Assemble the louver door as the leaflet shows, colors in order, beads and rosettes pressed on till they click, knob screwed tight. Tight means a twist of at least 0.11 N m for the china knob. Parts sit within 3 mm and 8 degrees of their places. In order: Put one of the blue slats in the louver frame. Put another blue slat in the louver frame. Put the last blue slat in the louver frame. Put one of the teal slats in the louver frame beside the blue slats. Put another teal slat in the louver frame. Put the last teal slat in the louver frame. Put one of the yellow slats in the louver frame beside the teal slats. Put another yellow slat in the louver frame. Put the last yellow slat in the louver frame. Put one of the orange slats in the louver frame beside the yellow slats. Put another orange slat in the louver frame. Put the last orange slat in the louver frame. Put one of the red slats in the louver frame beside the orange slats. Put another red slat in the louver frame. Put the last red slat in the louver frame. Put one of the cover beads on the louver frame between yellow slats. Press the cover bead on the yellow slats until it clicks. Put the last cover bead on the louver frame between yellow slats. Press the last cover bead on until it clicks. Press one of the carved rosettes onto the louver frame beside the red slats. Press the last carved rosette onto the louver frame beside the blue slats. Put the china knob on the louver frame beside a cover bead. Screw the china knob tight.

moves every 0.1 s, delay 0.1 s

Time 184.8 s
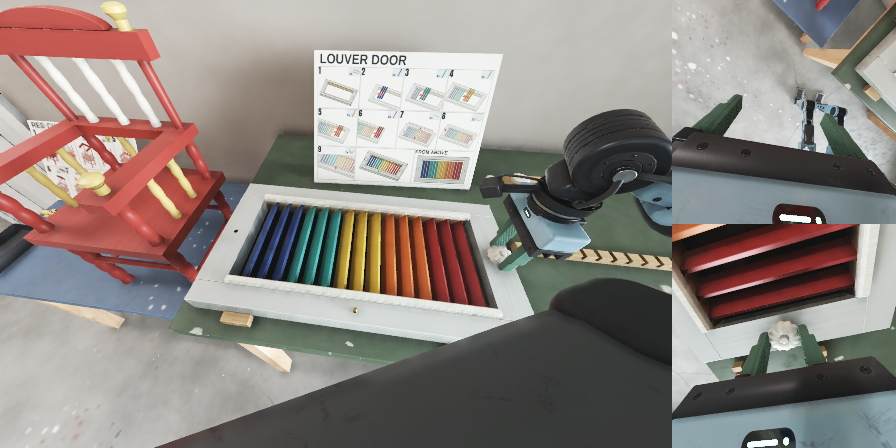C550 R576586303502600499514501599039e642536265 L401556259500600500596500527110e360526198

R499503499
R498503500
R499503500
R499503501
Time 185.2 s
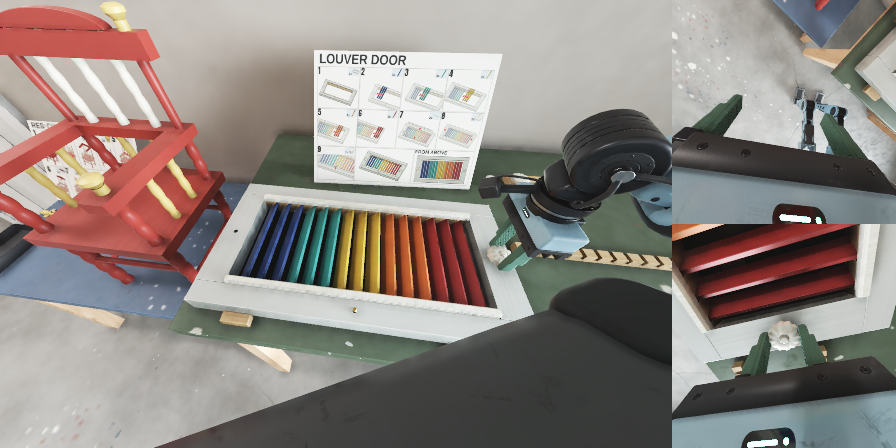C550 R576586303502600499514501599039e641536266 L401556259500600500596500527110e360526198

hold
R500503502
hold
R501503502
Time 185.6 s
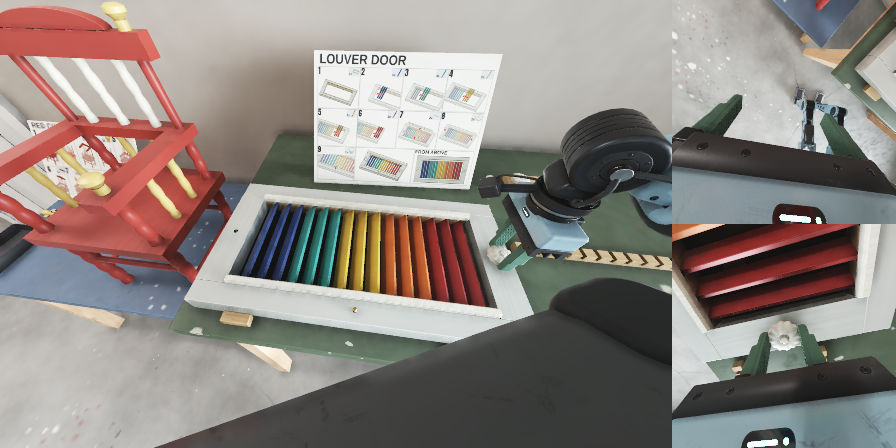C550 R576586303502600498514502599039e642536266 L401556259500600500596500527110e360526198

R502503501
hold
R502502500
R502503499
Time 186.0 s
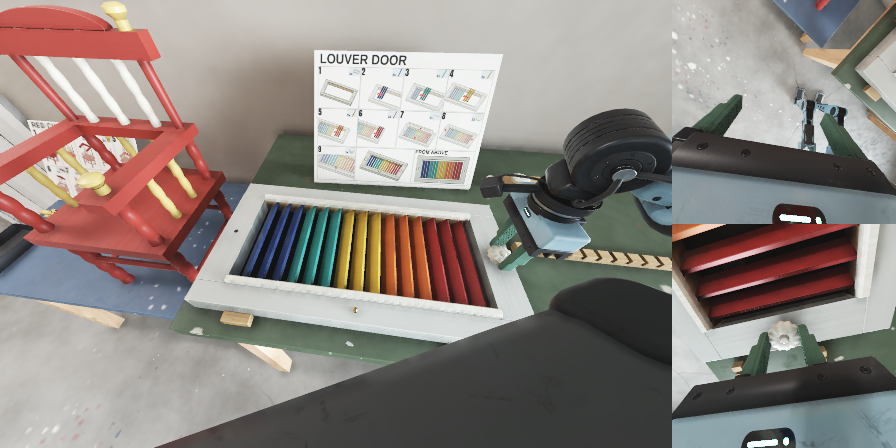C550 R577586303501600498514502599039e642536265 L401556259500600500596500527110e360526198

R502503499
R501502500
R500501501
R500502501
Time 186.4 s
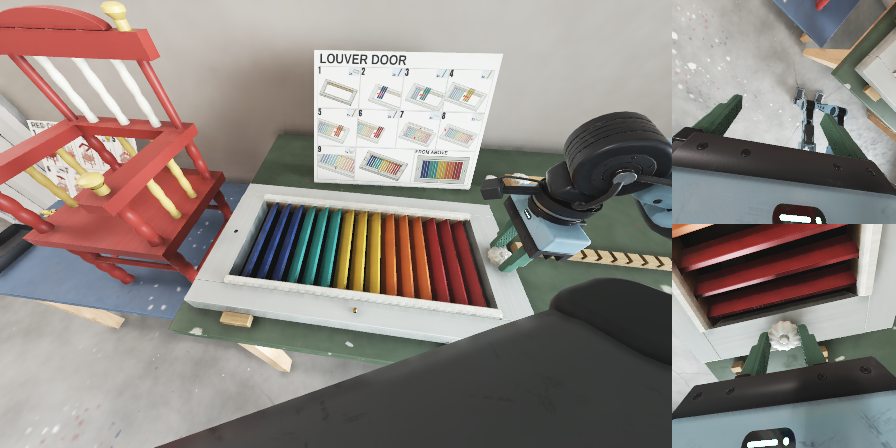C550 R577587303501600498514501599039e642536265 L401556259500600500596500527110e360526198

R500503500
R500503500500500501500
R500503500
R500505500
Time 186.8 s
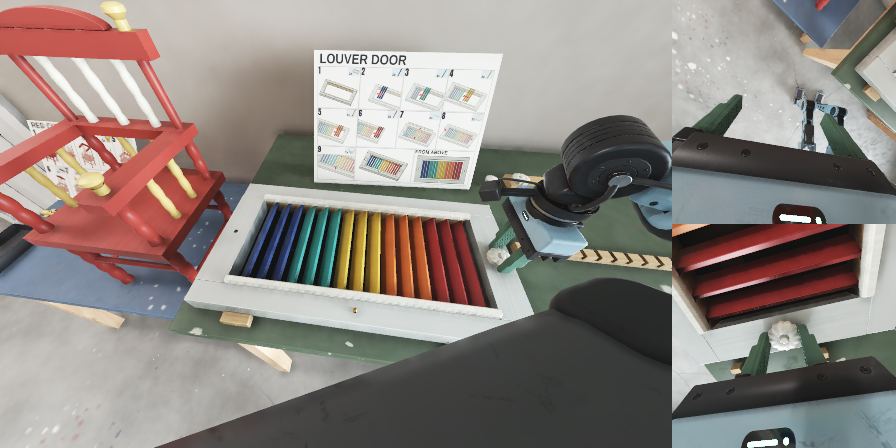C550 R577588303501600498514502599039e642536265 L401556259500600500596500527110e360526198

R500507500
R500507500
R500508500
hold
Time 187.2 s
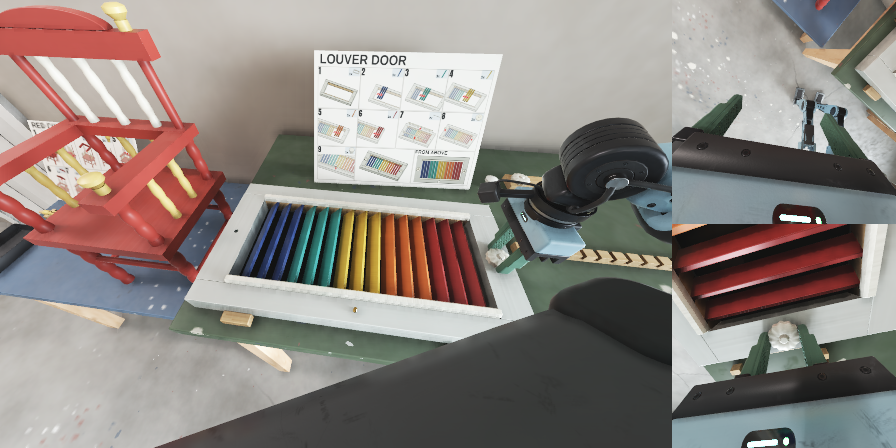C550 R577588303501600499514501599039e642536265 L401556259500600500596500527110e360526198

R501509500
R501510500500500500500
R501511500
R501511500499500499500
